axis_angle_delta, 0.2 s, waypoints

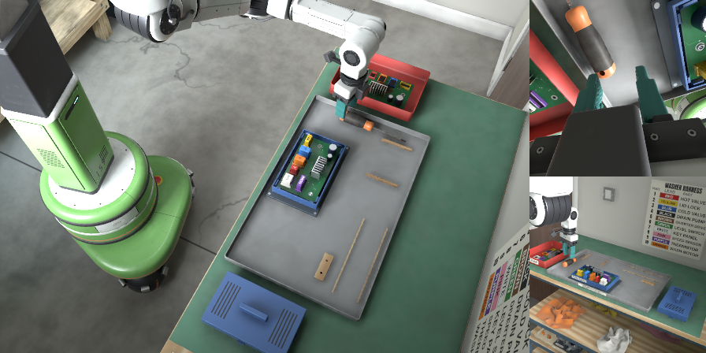R 777 147 88, 0 0 -100, -44 -90 0, 42. Base. Camera 770 -750 1187, -13 49 -86, 97 24 -1

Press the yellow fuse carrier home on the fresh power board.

position: -2.5 -3.1 0.3; rotation: 0.00 0.00 -1.00 22.5; gripper: 0.2
base: 0.0 0.0 0.0
